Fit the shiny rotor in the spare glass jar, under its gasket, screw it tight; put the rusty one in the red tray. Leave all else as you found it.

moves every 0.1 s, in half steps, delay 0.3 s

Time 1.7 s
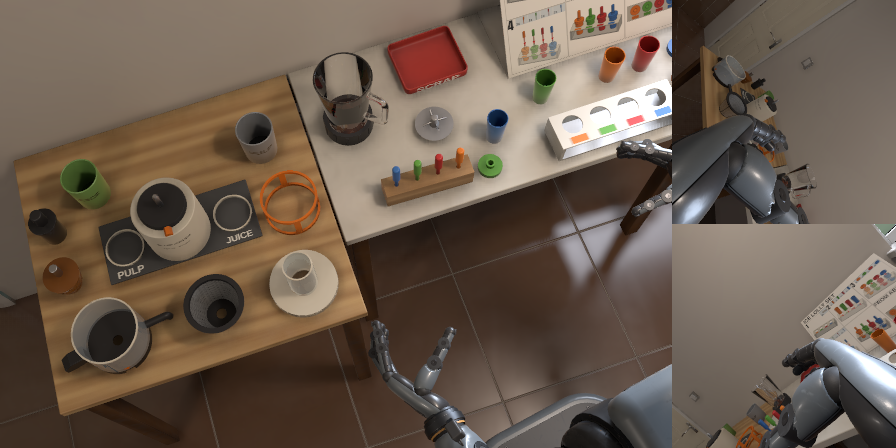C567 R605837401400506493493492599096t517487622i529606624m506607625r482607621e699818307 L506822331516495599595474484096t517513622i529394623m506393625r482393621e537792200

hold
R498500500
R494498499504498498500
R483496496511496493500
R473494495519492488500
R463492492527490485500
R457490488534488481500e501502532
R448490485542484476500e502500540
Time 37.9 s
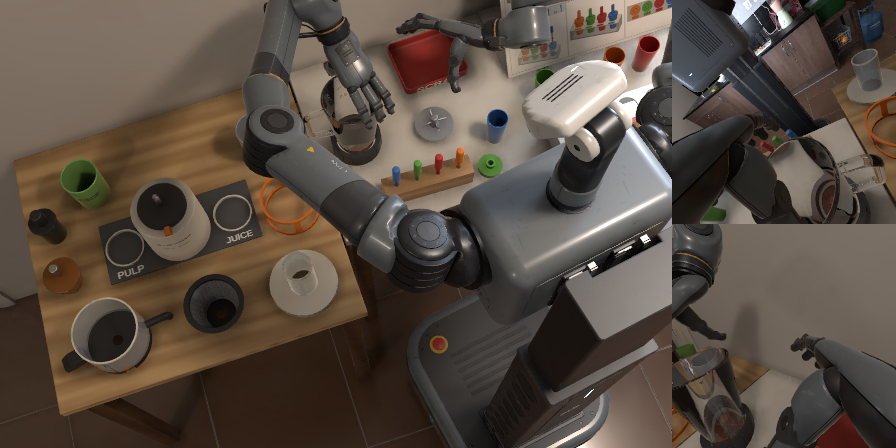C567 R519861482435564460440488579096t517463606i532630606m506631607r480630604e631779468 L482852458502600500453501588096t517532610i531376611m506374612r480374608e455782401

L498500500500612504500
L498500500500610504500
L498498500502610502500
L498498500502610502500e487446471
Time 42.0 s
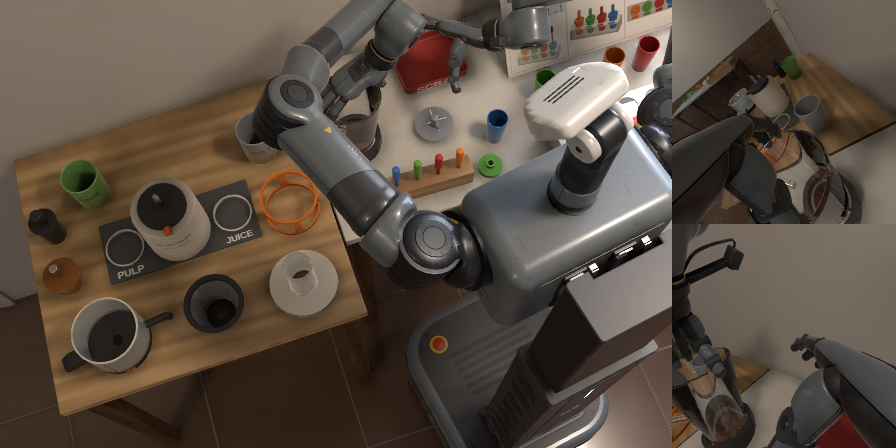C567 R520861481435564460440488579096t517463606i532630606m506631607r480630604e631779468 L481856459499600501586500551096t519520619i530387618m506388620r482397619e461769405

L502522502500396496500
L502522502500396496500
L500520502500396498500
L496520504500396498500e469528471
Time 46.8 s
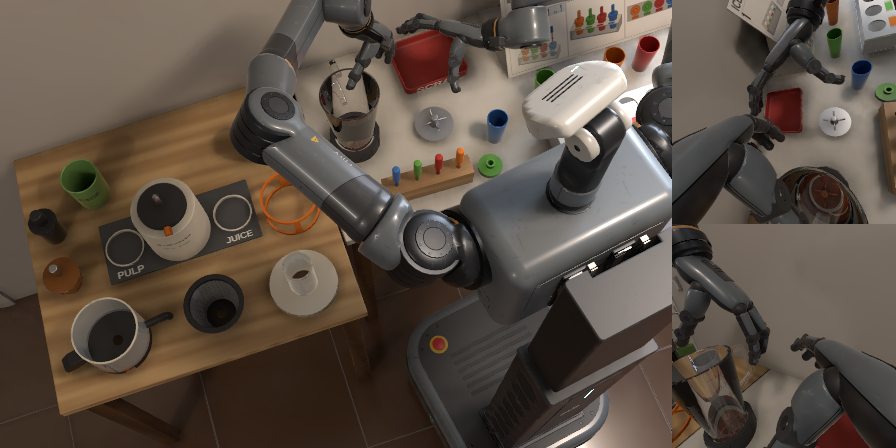C567 R519861482435564460440488579096t517463606i532630606m506631607r480630604e631779468 L490849471475591466447458426096t519513621i529396621m506395621r482396620e455763396

Lt501489500i499512501m500512501r501514500
Lt502486499i499511501m500511501r501512500
Lt502486499i499510501m500511501r501508500
Li499507500m500511500
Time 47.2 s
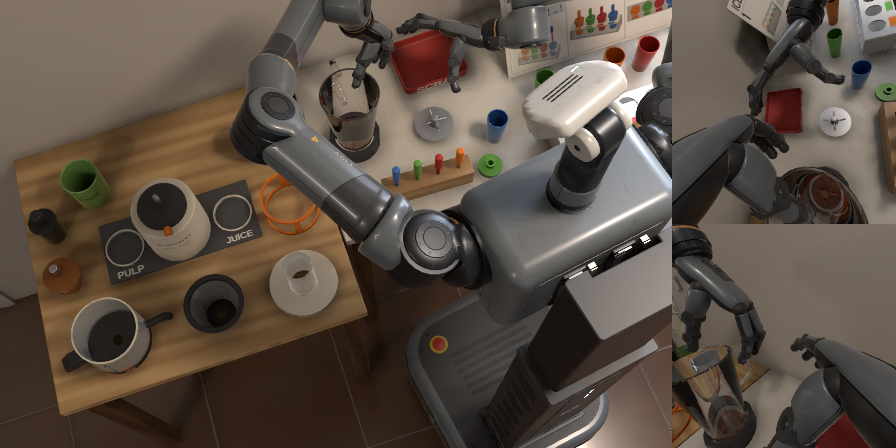C567 R519861482435564460440488579096t517463606i532630606m506631607r480630604e631779468 L490849471475591466447458426067t521496625i527415624m506411624r484416621e455763396

hold
Rt500502502i500497503m500493504r500499501
Rt500508508i499489510m500461508r502479509 Lm500501500
Rt500516512i498482514m500428491r506434503
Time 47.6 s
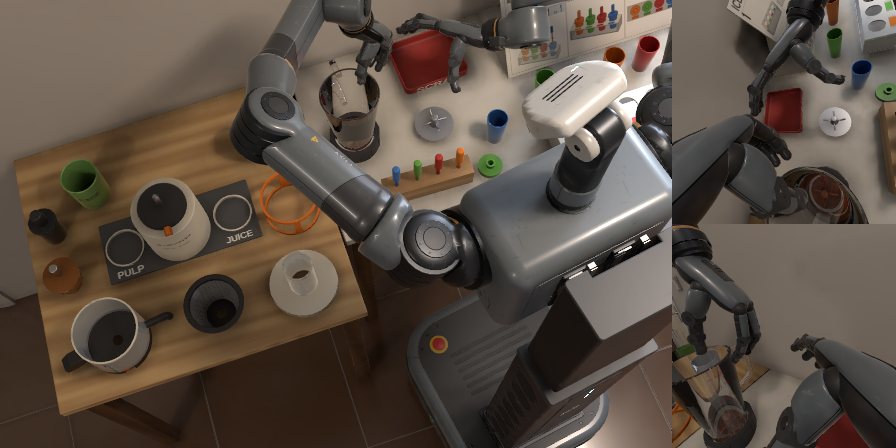C567 R519861482435564460440488579096t517463606i532630606m506631607r480630604e631779468 L490849471475591466447458426039t522481624i526426625m506425625r485426621e455763396

Rt500521513i498482512m500427468r507419478
Ri498484508m500454461r505438454
Ri499491504
Rm500495491
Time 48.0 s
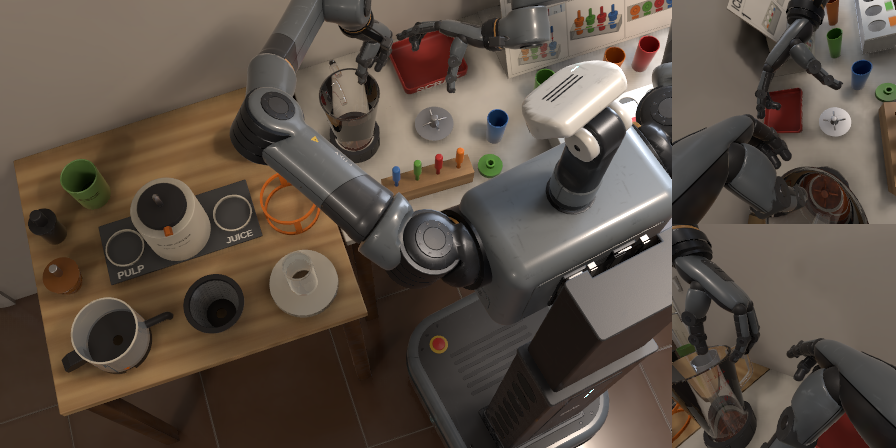C567 R519861482435564460440488579096t517474616i530617618m506574609r484584613e631779468 L490849471475591466447458426037t523480624i526427625m506427625r485426621e455763396

Rm500499497
Rt500503501i499492502m500500499 Lt494496499i500503500m500503500r500503500
Rt500508502i499487502 L498506500t494494499i500505500m500505500r500505500
Rt500511502i499485501 L498514500m500505500
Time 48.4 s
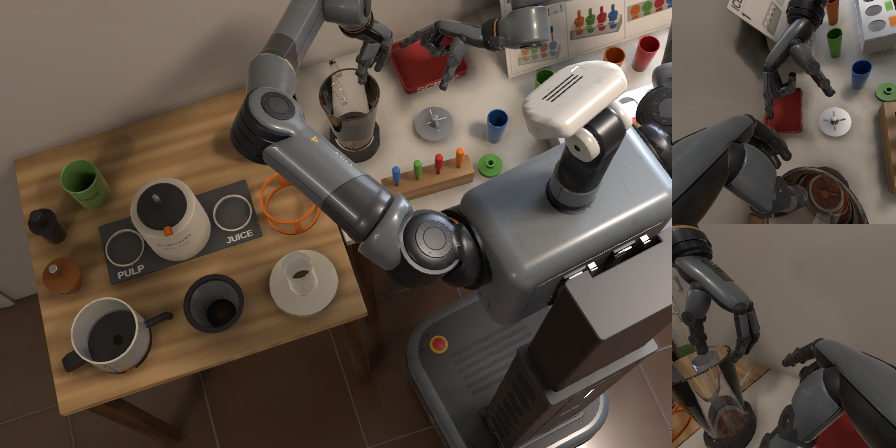C567 R519861482435564460440488579071t517487622i529606624m506544576r487541568e631779468 L490849471475591466447458426037t523480624i526427625m506427625r485426621e455763396

Rt500512501i499489500 L496524500t499496500i500505500m500505500r500505500
Rt499512500i499491499 L494532501t500496500i500505500m500505500r500505500
Rt499510500i499490500 L494536501500502502500i500505500m500505500r500505500
Rt500511500i499489500 L494536501t500496500i500505500m500505500r500505500
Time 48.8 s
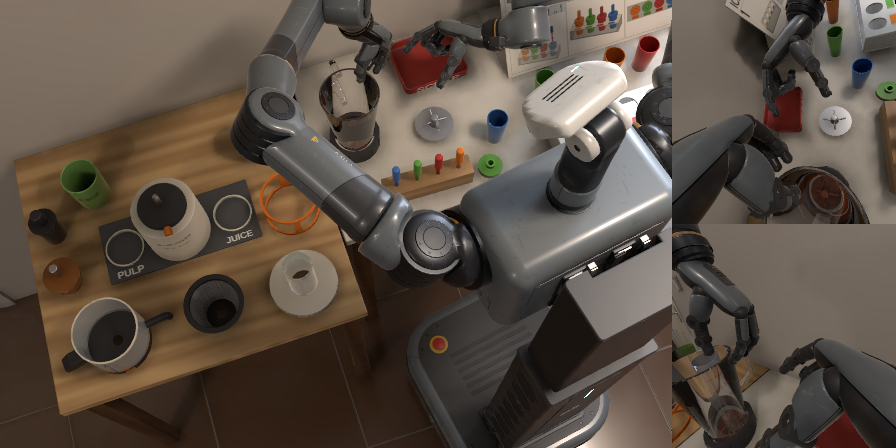C567 R519861482435564460440488579055t517496624i528591625m506544575r487541567e631779468 L489851471475591466447458426027t517475623i526431625m506432625r485431621e455764396

Rt500511500i499495500 L496530500t500496500i500505500m500505500r500505500
Rt500510500i499495500 L496522500t500496500i500505500m500505500r500505500
Rt500497500i500498500r500500499 L498512500t500496500i500505500m500506500r500505500
Rt501505499i499489498m500500499r500500498 Lt500496500i499505500m500506500r500505500
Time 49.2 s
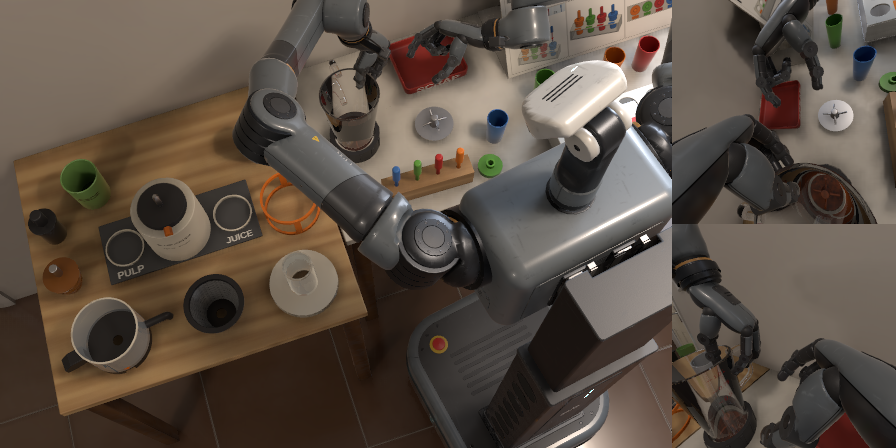C567 R519861482435564460440488579035t517509624i526578625m506544575r487541567e631779468 L488859471474591466446458427017t517471624i525437625m506438625r486437621e455767398

Rt500499500i500498500m500499500r500500499 Lt500496500i499506500m500506500r500505500
Rt500504500m500500501 Lt500496500i500500499m500500499r500505500
Rt500507499i500496499m500499500 Lt500495500i500499499m500499499r500505500
Rt501519497i499483496m500500497r500500498 L498500498t500495500
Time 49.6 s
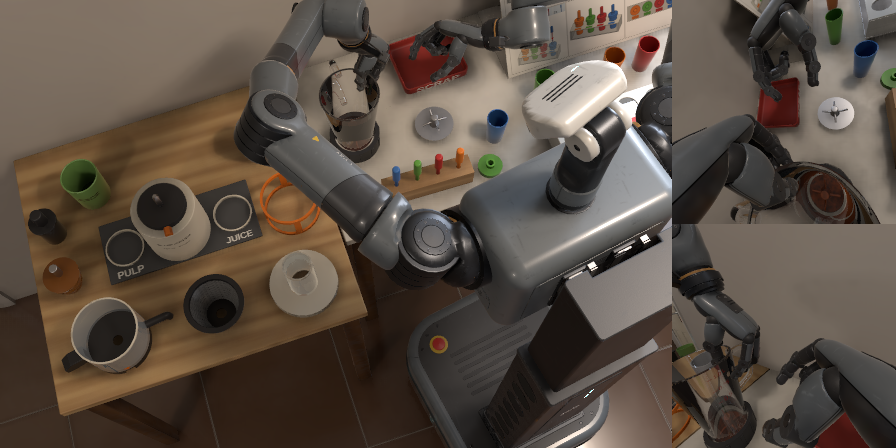C567 R519861482435564460440488579026t517515624i526571624m506544574r487541566e631779468 L488861471474591466446458427006t517466624i524443625m506444625r487443621e455769398

Rt500502500i500501500m500501500r500500501 Lt500495500
Rt500496501i501508502m500500501 Lt500494498i500503499m500502499
Rm500500502 L500498500t502482492i499511496m500507497
L500496500t504470484i498518492m500511495
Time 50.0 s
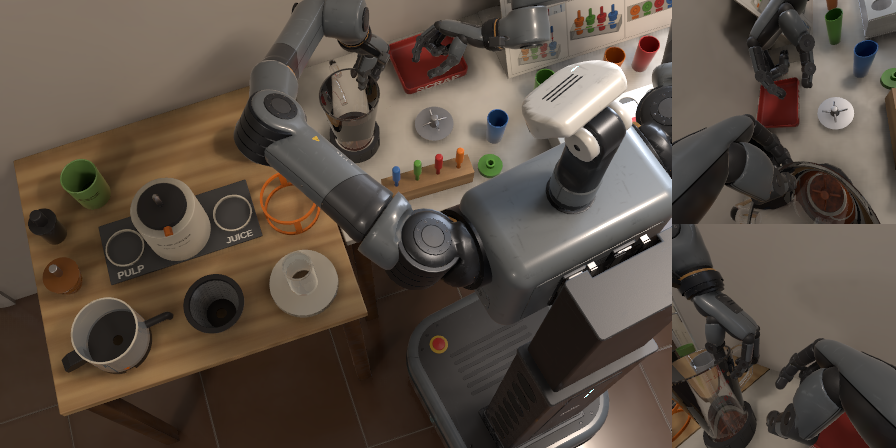C567 R519861482435564460440488579010t517526622i525562623m506543573r487541565e631779468 L488861471474591466446458427002t517461624i525442624m506443625r487448621e455769398

L500490500t505468482i498520491m500512494
L502480500t505469483
L502462500m500513494
L502444500
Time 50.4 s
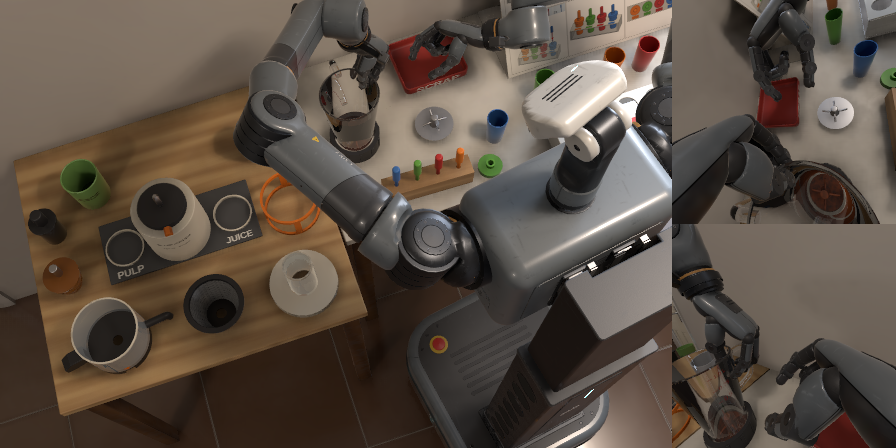C567 R519861482435564460440489579023t517519624i526574625m506544575r487541567e631779468 L487861471474591466446458427000t517458623i524443624m506443625r487449621e455769398

L500430498
R500500498 L496428496
R489506495502498496500 L481436490
R475510492501498490500 L460452480
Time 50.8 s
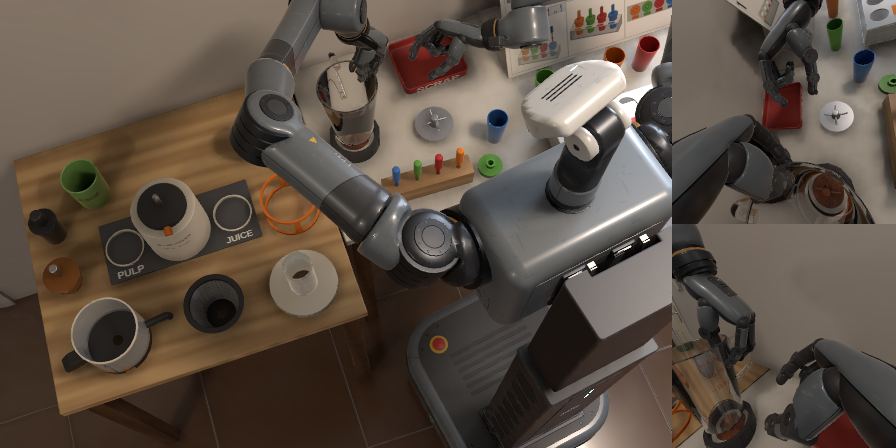C567 R519861482435564460440489579023t517519624i526574625m506544575r487541567e631779468 L487853471475591467446458427000t516458622i524443624m506443625r487449621e454766396

R456518486504498483500 L435468468
R442524482506496477500 L418478460
R436528480506496475500 L411482456
R432530481506496475500 L411484456
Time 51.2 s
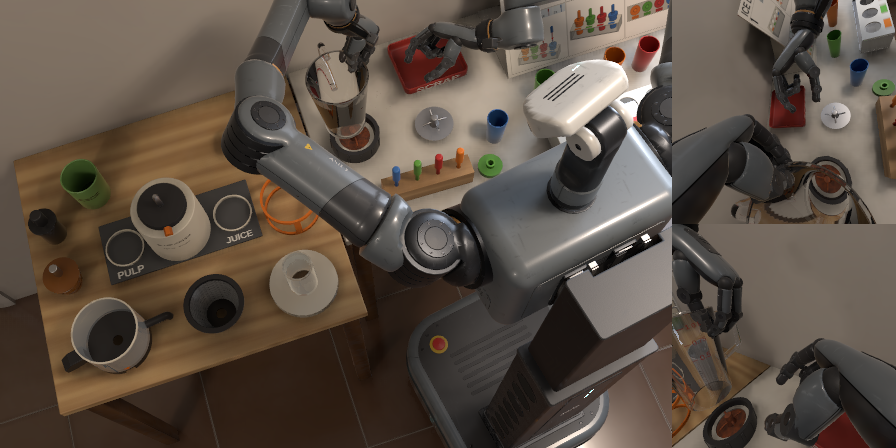C567 R516863481438567460439491579023t517519624i526574625m506544575r487541567e628779469 L481841469475591467446458427000t516458622i524443624m506443625r487449621e452761391

R432532479505496473500 L413484456
R434530478505496473500 L415482456e483498449
R436530478508496475500 L415484458e488496455
R440528480508496477500 L424486461e490500463
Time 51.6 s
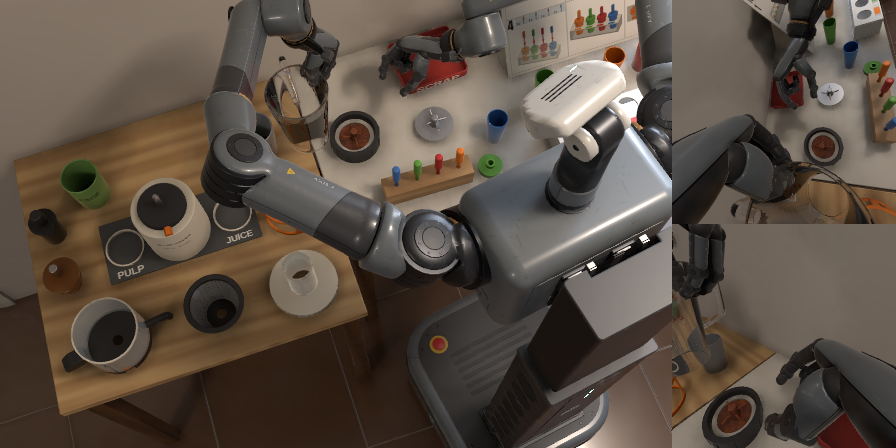C567 R502870477453579460435499576023t517519624i526574625m506544575r487541567e610777472 L462838459475591467446459427000t516458622i524443624m506443625r487449621e445760378

R456520486504498481500 L443488471e493502473
R471510495505498487500 L464488481t507470484m500514493e498496484
R488504497 L485490491
hold
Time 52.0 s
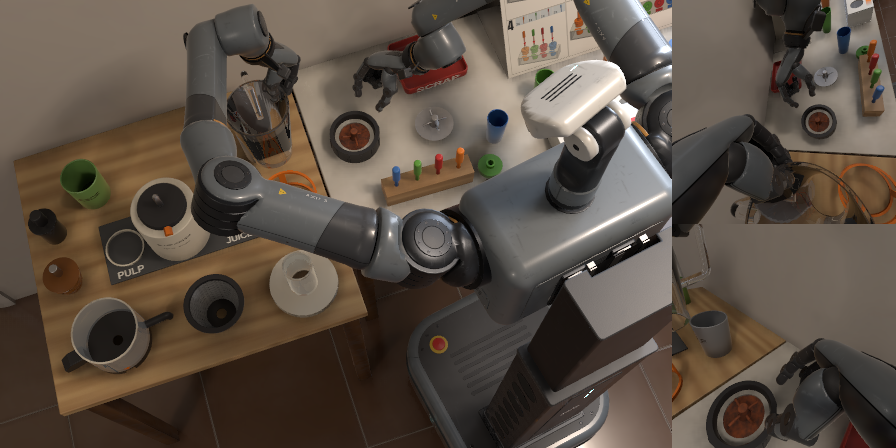C567 R489877473469587463433508574023t517519624i526574625m506544575r487541567e576766463 L445836451475591467446458427000t516458622i524443624m506443625r487449621e442761367

L506496503
hold
hold
hold
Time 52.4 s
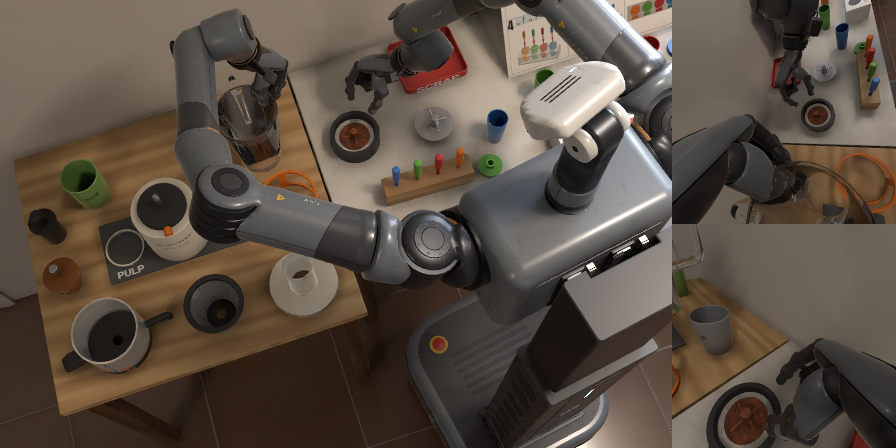C567 R487878473472589464433509574023t517519624i526574625m506544575r487541567e562762453 L441835449475591466446458427000t517458623i524443624m506443625r487449621e441760365

R502498496
R503496494 L504494498498500502500
R503496494 L502494498
hold
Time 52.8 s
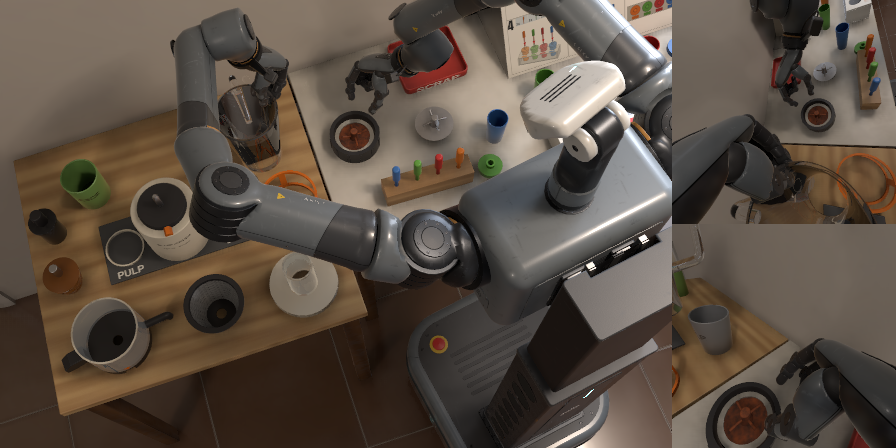C567 R487878472472589464433509574023t517519624i526574625m506544575r487541567e563762454 L441836449475591466446458427000t517458623i524443624m506443625r487449621e441761365

R502498498
hold
Rt500502500i500498500
R500506496t500507500i500494500
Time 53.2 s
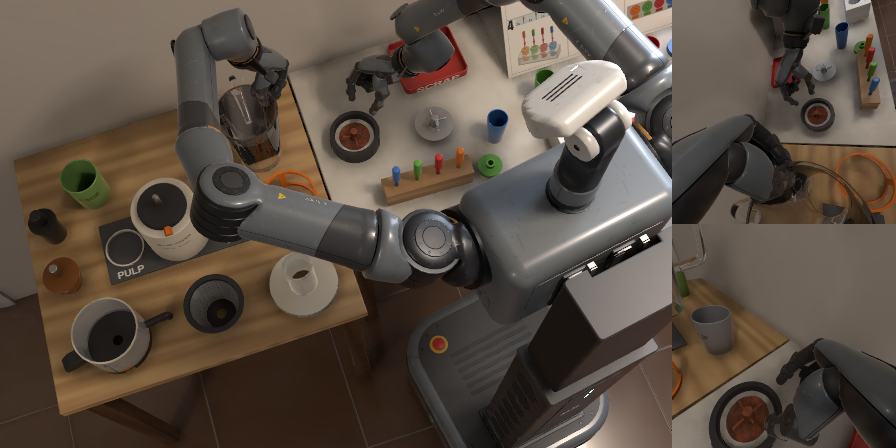C567 R487877472472589464433509574023t517519624i526574625m506544575r487541567e564762454 L441835449475591466446458427000t517458623i524443624m506443625r487449621e441760365

R495514486
R488528475i500494500
R480540464t500504500i500494500
R481544466t499504500i499494500e525568532
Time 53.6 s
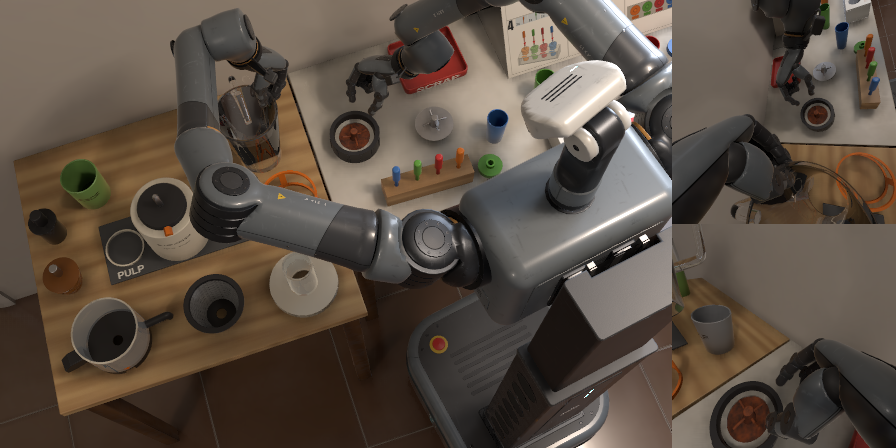C567 R487878471472589464433509574017t517523624i526570625m506544575r487541567e564762454 L441835449475591466446458427000t517458623i524443624m506443625r487449621e441760365

R486542475t499504500i499494500e518566522
R490532485t500505500i500493500e511550513
R497524492t500505500i499493500e507534507
R500514498t500505500i500498500e504520504
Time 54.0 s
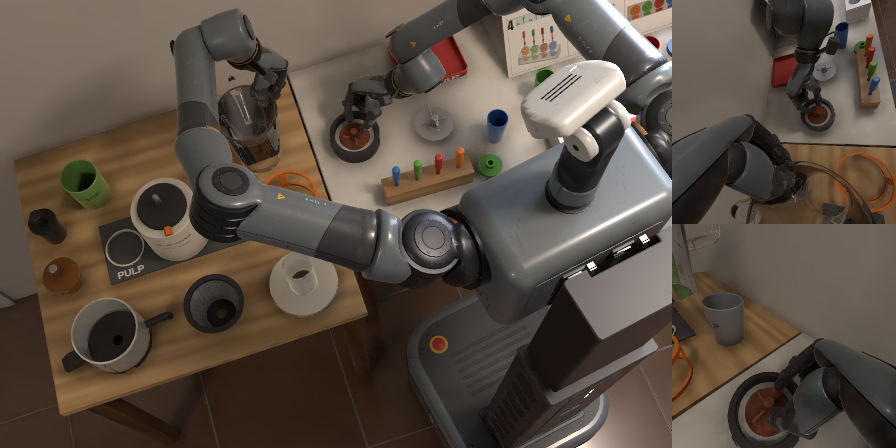C567 R483887464473589464433509574009t517528624i525563625m506544575r487541567e567773460 L441835449475591466446458427000t517458623i524443624m506443625r487449621e441760365

R500508498t500502499i499495498e500514502
Rt501506498i499492497m500500498r500500498e500504500
Rt501506498i499491497m500500497r500500497
hold
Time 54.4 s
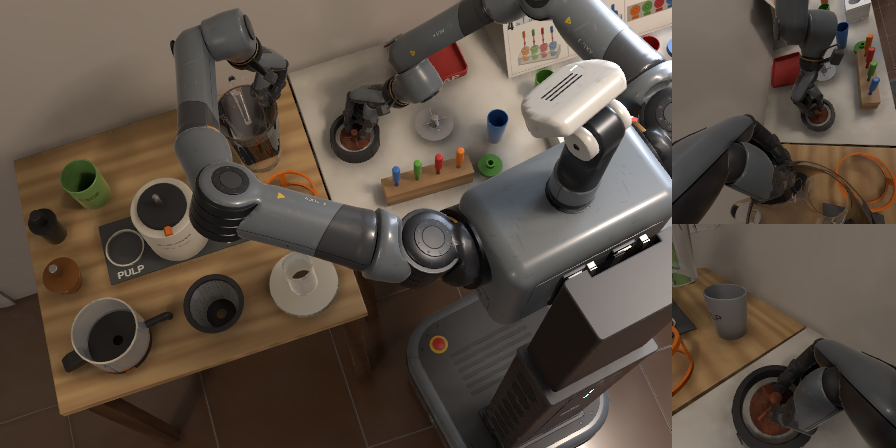C567 R482892463472589464433509574003t516531624i525559626m506544575r487541567e569780461 L441836449475591466446458427000t517458623i524443624m506443625r487449621e441760365

Rt502505499i500495498m500500497r500500497
R502494500m500500497r500500497
R502488500m500500497 Lt506471484m500515492
R502476500
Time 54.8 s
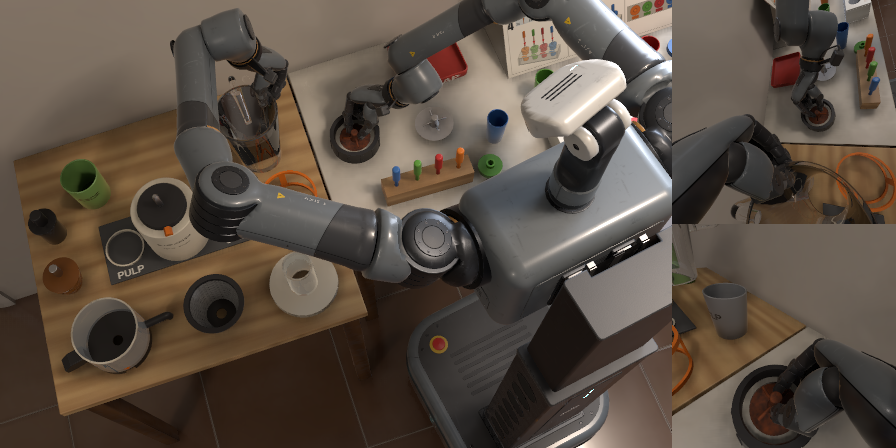C567 R482892463472589464433509574002t516531624i524557625m506544572r487541564e569781461 L441835449475591466446458427000t517458623i524443624m506443625r487449621e441760365

R502464500
R502452500
R502444498e490440485
R502450498e488444481
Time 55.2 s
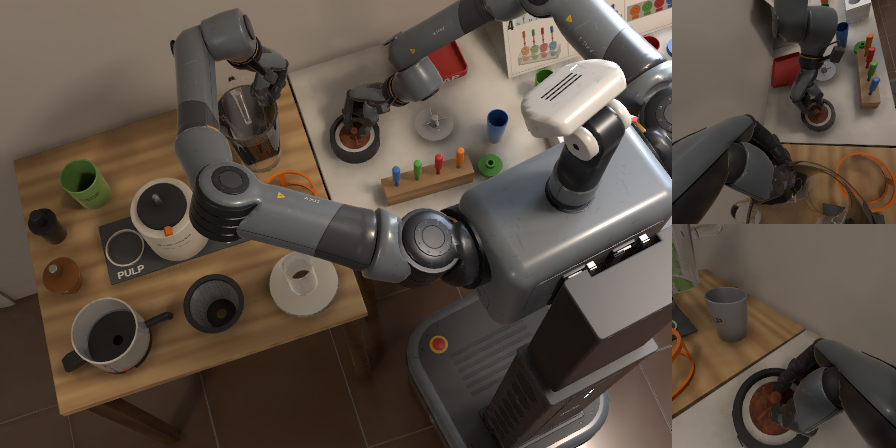C567 R482888463472589464433509574003t516531624i524558625m506544569r487541562e569779461 L441835449475591466446458427000t517458622i524443624m506443625r487449621e441760365

R502464498e486458481
R502480498t501506498i499494498m500500499r500501499e491474487
Rt501507498i499493498e493490493
Ri499492498m500500498r500501498e498498498
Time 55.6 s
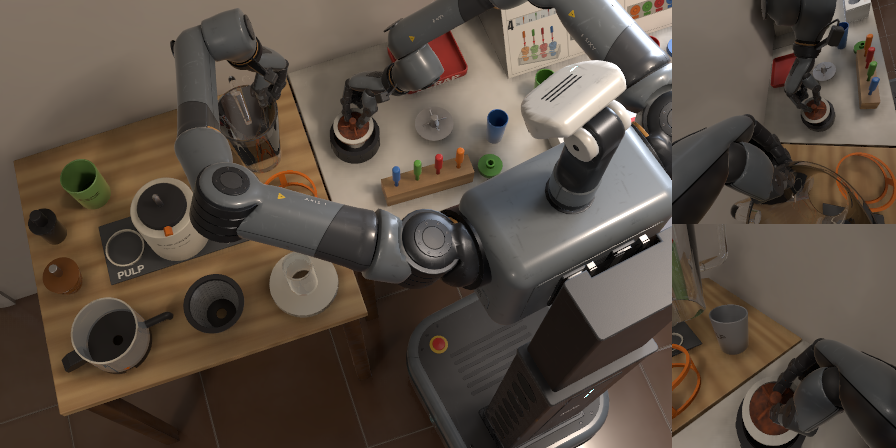C567 R482878463472589464434509574003t516531624i524558625m506544569r487541561e568768459 L441835449475591466446458427000t517458622i524443624m506443625r487449621e441760365

Rm500501498e498498498
R502498500t502507498m500501498r500500498e500500500
Re500500500
Rm500500499e500500500
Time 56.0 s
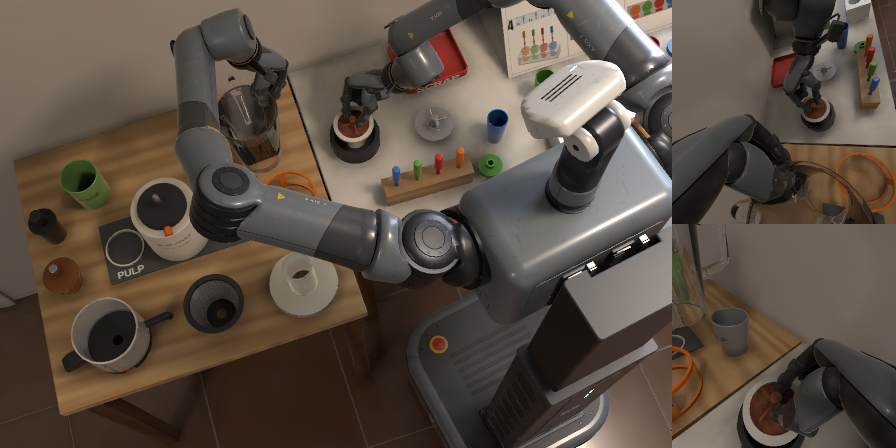C567 R482877463472589464433509574002t516532623i524557625m506544567r487542560e566765457 L441835449475591466446458427000t517458622i524443624m506443625r487449621e441760365

Re500500500
Re500500500
Re500500500
Re515510513
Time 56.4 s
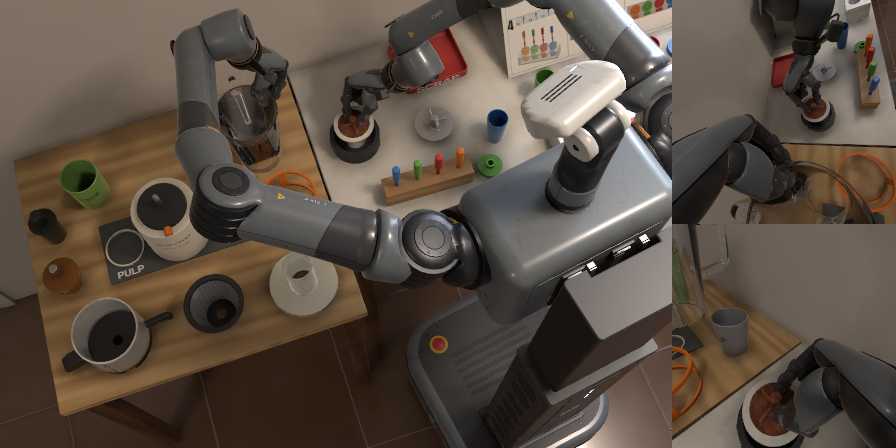C567 R482877463472589464433509574003t516532623i524557625m506545566r487542558e566765457 L441835449475591466446458427000t517458622i524443624m506443625r487449621e441760365

R508500501500506498500e550534539
R519500512502514496500e567544548
R537498532503528494500e558526535
R553498545505542489500e542506520 Lt507472485m500515491
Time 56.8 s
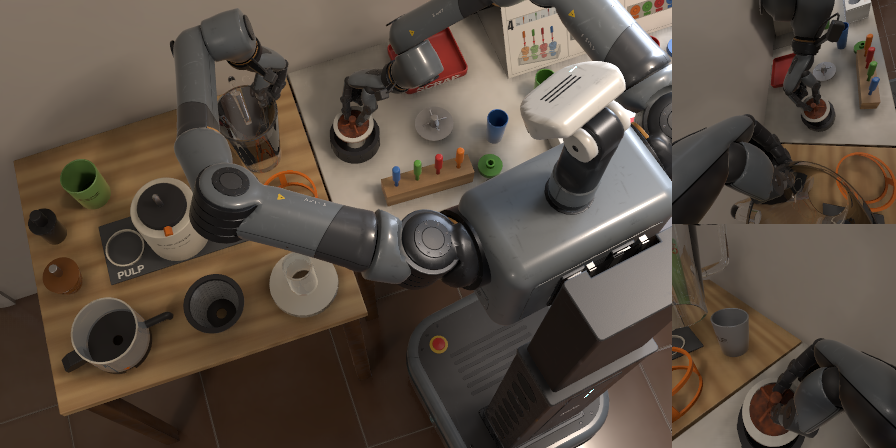C567 R482877463472589464434509574003t516532623i524557625m506545565r487542558e568766458 L441835449475591466446458427000t517458622i524443624m506443625r487449621e441761365

R561500552507554489500
R566502556507560491500t503507499
R568502560507562493500
R572504559505562493500
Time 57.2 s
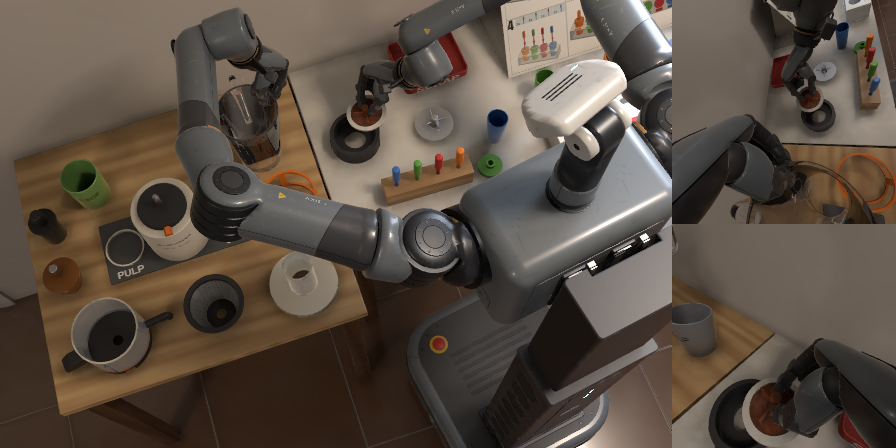C567 R490877471470592473454511588003t516532623i524557625m506545565r487542558e580771466 L441835449475591466446458427000t517458623i524444624m506443624r487449621e441761365

R572504559506562497500
R570502559506562499500
R570502559504562504500
R570504559503562506500
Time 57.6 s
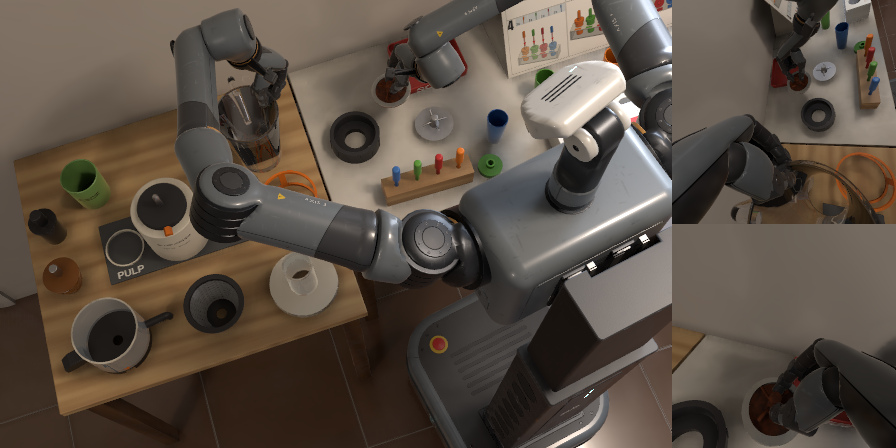C567 R505878484466594492498507600003t516531624i524557626m506545565r487542558e586771468 L441835449475591466446458427000t518458623i524444624m506444624r487449621e441761365

R568504558503560508500e515508505
R566504556503558512500
R555502547503548512500
R539502530501532508500
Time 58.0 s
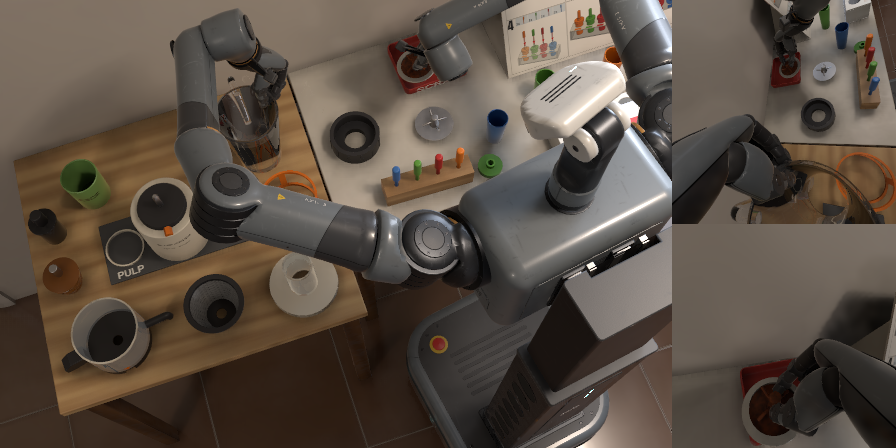C567 R519878498463592511542506591003t516531624i524557626m506545565r487542558e590773470 L441835449475591466446458427000t518458623i524444624m506444624r487449621e441761365

R522500516500518504500
hold
R500498500
hold
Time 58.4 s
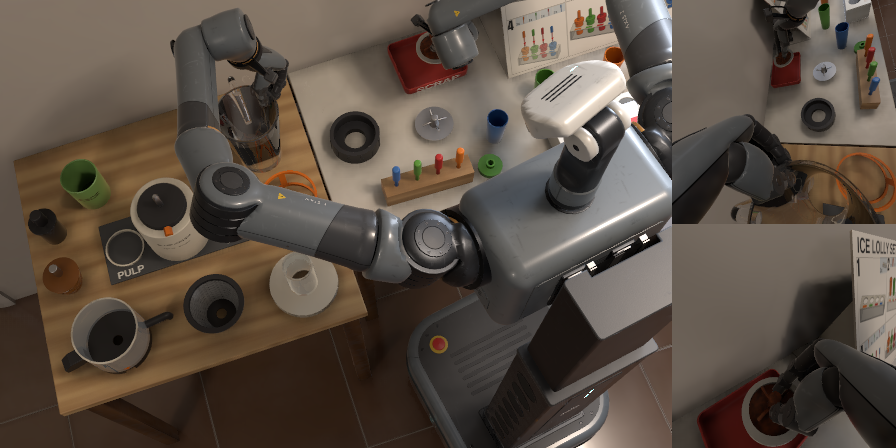C567 R529879507461589524567509574003t516531624i524557626m506545565r487542558e594775471 L441835449475591466446458427000t518458623i524444624m506444624r487449621e441761365

Lt505472485
hold
R502498500
R504498502
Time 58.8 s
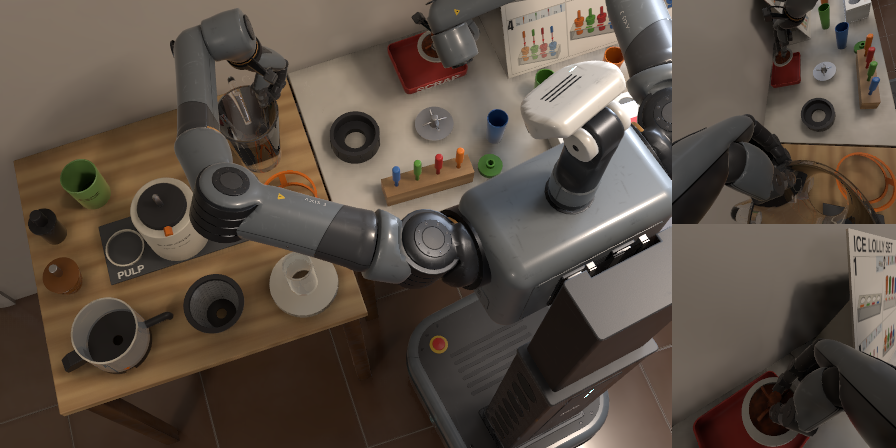C567 R529879508462589525568509573003t516531624i524557626m506545565r487542558e594776471 L441835449475591466446458427000t518458623i524444624m506444624r487449621e441761365

hold
hold
hold
R496504498
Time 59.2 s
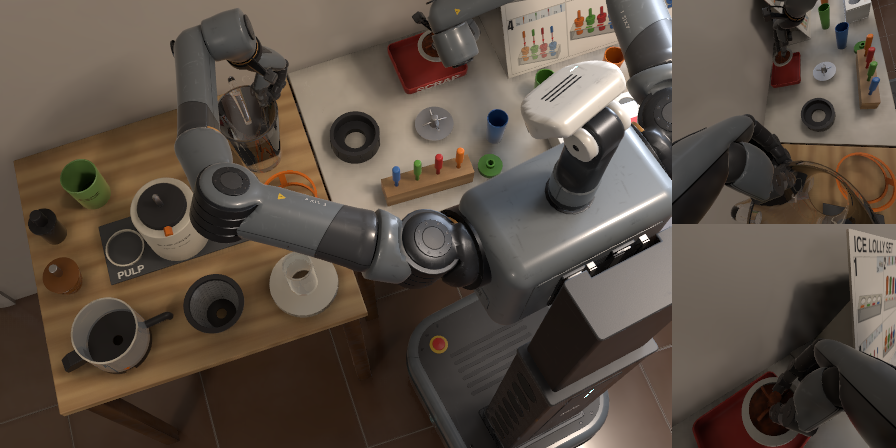C567 R530879508462589525568509573003t516531624i524557626m506545565r487542558e594776471 L441835449475591466446458427000t517458623i524444624m506444624r487449621e441761365

R488510499
R482520500
R478526502500502502500
R484534500
R490538501
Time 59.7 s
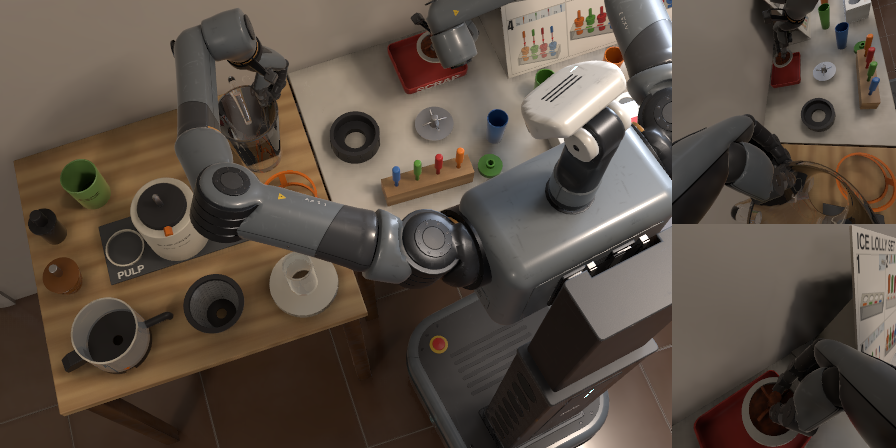C567 R529880508462589525568509573003t516531624i524557626m506545565r487542558e593777471 L441835449475591466446458427000t517458623i524444624m506444624r487449621e441761365

R498534500
R500526498
R502516498
R502508500
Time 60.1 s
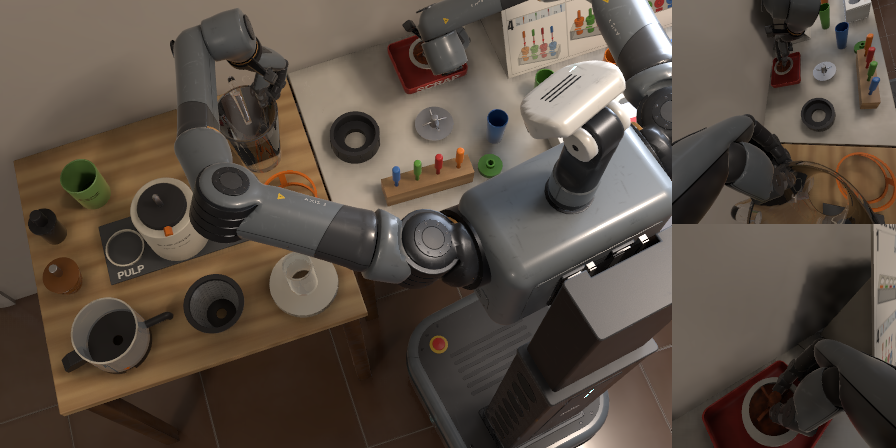C567 R525888509462589525569509572003t517531624i524557626m506545565r487542558e589783470 L441835449475591466446458427000t517458623i524444624m506444624r487449621e441761365

hold
hold
R502502500
hold
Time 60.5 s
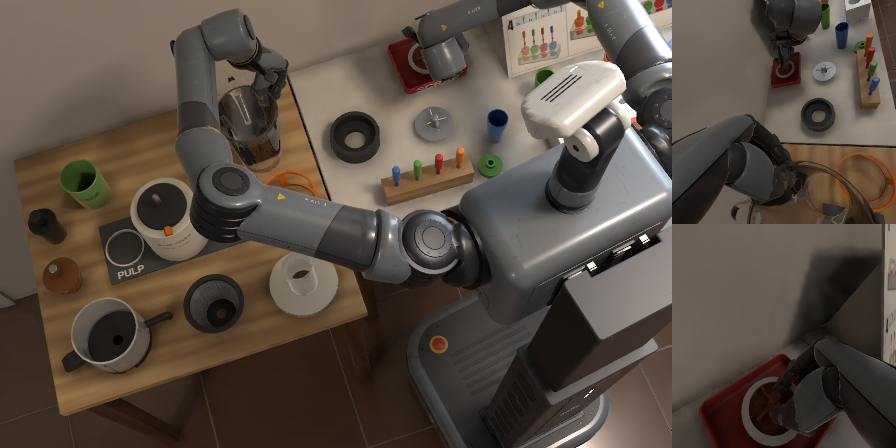C567 R525892509461589525568509572003t517531624i524557625m506545565r487542558e587786469 L441835449475591466446458427000t517458623i524444624m506444624r487449621e441761365

Rt501506499i499494498
Rt500502499i500498499
Rt500499500i500501500
Rt500499500
Rt500498500i500502500
Rt500498500i500503500
Rt501494500i501507500m500500501r500500501
